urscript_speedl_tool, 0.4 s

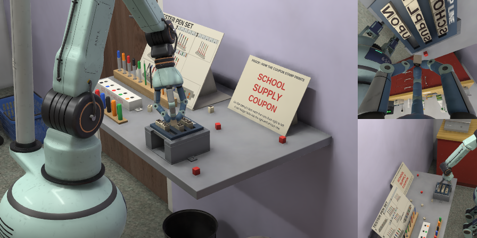R -43 723 1541, 12 92 -38, 89 -27 -36, 8, tips 0 -17 146, 13 8 146, -3 2 140. Base. Camera 868, -2 43 90, 100 4 0

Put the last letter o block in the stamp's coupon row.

speedl(in_tool([0.048, -0.052, 0.009, -0.31, 0.32, -0.98]), a=5)
rq_move(255)
set_thumb([0.000, 0.000, 0.000])
set_index([0.000, 0.000, 0.000])
set_middle([0.000, 0.000, 0.000])
set_base([0.000, 0.000, 0.000])
